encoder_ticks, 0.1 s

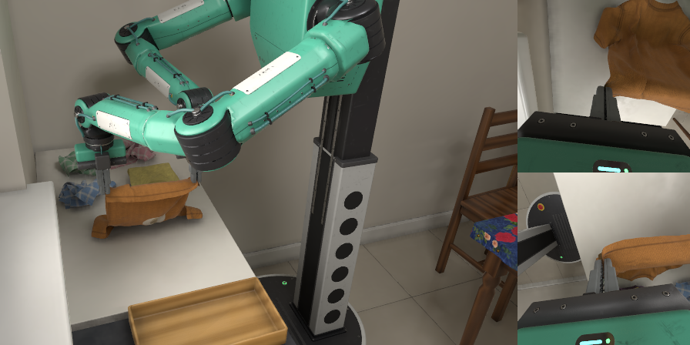R joints 66 13 -103 113 61 -84 14, 356 36 971, 0 0 -100, 100 0 0, 3. L joints 67 19 -89 84 69 -81 -24, 589 35 973, -1 0 -100, -100 0 1, 1. Torso joints 838. Base. Camera 679 1141 1633, -36 -80 -49, -92 38 7
2798,2198,875,3337,2742,1098,2212,3,2809,2264,1034,3004,2834,1121,1780,1,838,0,0,2048

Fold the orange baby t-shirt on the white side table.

2783,2172,869,3303,2732,1106,2210,2,2798,2283,1031,3006,2825,1135,1768,0,838,0,0,2048
